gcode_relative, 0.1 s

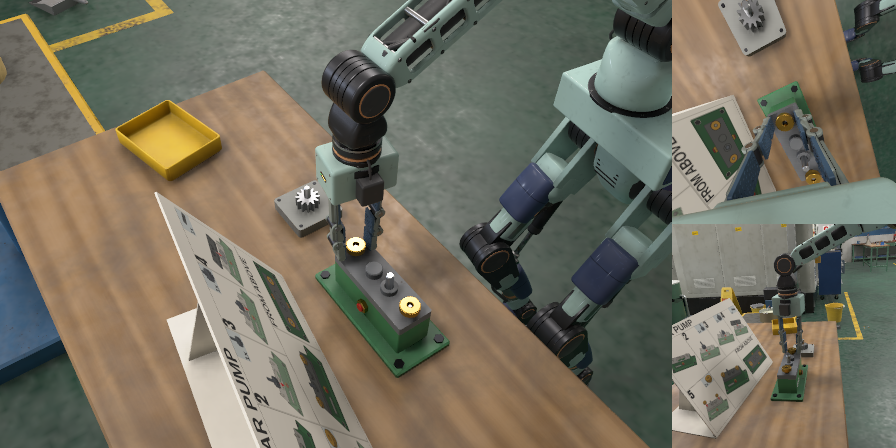R 631 71 104, 0 0 -100, -100 5 0, 38. Camera 926 619 840, -29 -60 -75, -89 45 -1

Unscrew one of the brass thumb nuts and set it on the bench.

G91 G1 X-0.3 Y0.2 Z0.7 A0.0 B0.1 C-12.5 S37.9
